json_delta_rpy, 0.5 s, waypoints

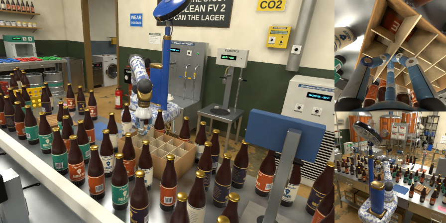R 458 405 142, 1 -3 -100, -2 100 -3, 0, tips 0 -9 146, 6 4 146, -5 4 146. Base. Camera 1202 1081 632, -77 -54 -34, -59 80 5

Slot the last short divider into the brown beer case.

{"arm": {"position": {"x": 0.3, "y": -0.3, "z": -29.5}, "rotation": {"roll": 0.1, "pitch": 0.0, "yaw": 0.0}, "grip": 0.15, "thumb": {"thumb_x": 1.0, "thumb_y": 22.0, "thumb_z": -14.0}, "index": {"index_x": -21.2, "index_y": -15.9, "index_z": -17.1}, "middle": {"middle_x": 23.9, "middle_y": -16.9, "middle_z": -20.9}}, "base": {"forward": 0.2, "left": 0.0, "turn_left": 0.0}}
